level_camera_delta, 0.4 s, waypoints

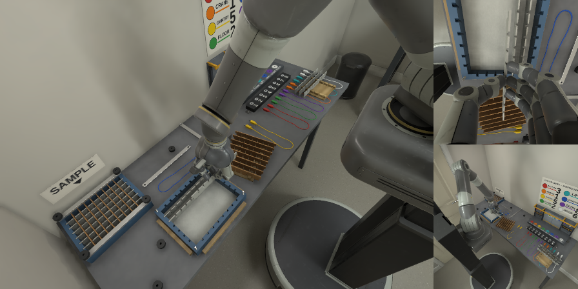R -53 648 421, -8 99 7, -74 -11 66, 0, tips 0 -11 175, 30 10 178, 0 10 178, -30 10 177. Base. Camera 1556, -6 77 64, 100 7 0

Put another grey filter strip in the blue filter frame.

R440513439500499500501t500513494i500493497m500494498r500493498 B500500500
